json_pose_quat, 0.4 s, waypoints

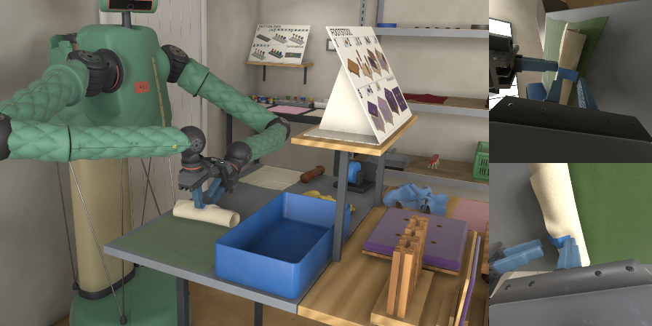R 565 -295 852, 0 18 -98, 0 -98 -18, 0. L 564 -219 846, 0 -86 -50, 0 50 -86, 28. Base. Camera 1311 -1423 1385, -44 85 -28, 88 47 2
{"right": {"position": [0.565, -0.295, 0.852], "rotation": [0.089, -0.996, -0.002, -0.002], "gripper": 0.000}, "left": {"position": [0.564, -0.219, 0.846], "rotation": [0.001, -0.003, -0.867, 0.499], "gripper": 0.028}, "base": [0.000, 0.000, 0.000]}

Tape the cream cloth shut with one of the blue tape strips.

{"right": {"position": [0.565, -0.295, 0.849], "rotation": [0.088, -0.996, -0.001, -0.002]}, "left": {"position": [0.565, -0.222, 0.847], "rotation": [0.003, -0.004, -0.870, 0.494], "gripper": 0.021}}
